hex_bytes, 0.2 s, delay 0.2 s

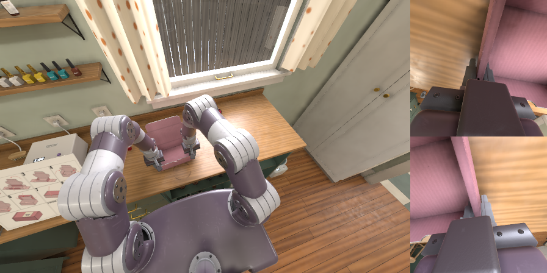R -78 790 432, 2 100 1, 92 -2 38, 13. L -274 790 355, -4 100 -1, 92 4 38, 14. Base. Camera 813, 0 81 58, 100 0 0

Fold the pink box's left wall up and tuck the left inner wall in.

8068007FF8017F6804A8680380080680D7F2806F41800800800
